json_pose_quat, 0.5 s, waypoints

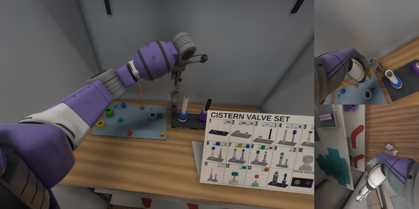R 140 -107 677, 11 99 -12, 17 -14 -97, 96, tips 15 -12 123, 21 106 124, 4 106 125, -13 107 122. L 634 251 1079, 0 0 -100, -85 -52 0, 13, tips 15 -32 124, 24 -61 125, 6 -60 125, -10 -42 56. Base. Head 35 37. Camera 154 50 1338, 65 45 -61, 57 -82 0
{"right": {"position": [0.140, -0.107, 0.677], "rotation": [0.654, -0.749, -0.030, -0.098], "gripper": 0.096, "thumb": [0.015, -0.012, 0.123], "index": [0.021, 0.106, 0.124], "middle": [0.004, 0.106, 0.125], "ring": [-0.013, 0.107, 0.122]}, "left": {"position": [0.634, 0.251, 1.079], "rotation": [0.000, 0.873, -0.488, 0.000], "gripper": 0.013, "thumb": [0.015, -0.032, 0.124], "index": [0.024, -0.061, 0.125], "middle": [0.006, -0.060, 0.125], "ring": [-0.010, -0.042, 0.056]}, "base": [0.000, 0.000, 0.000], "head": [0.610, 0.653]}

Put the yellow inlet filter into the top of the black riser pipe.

{"left": {"position": [0.687, 0.144, 1.063], "rotation": [-0.001, 0.821, -0.570, 0.002], "gripper": 0.001, "thumb": [0.015, -0.041, 0.122], "index": [0.023, -0.056, 0.123], "middle": [0.006, -0.056, 0.123], "ring": [-0.010, -0.043, 0.056]}}
